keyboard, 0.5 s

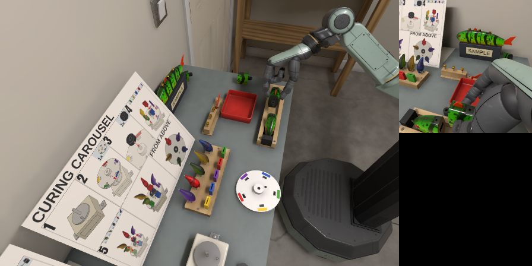R 215 562 565, -17 82 -54, -95 1 32, 13, tips 20 34 148, 20 78 150, 8 54 76, -13 51 68. Base. Camera 669, -5 80 59, 100 6 0

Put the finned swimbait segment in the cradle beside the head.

> d6 f20 s4 x13
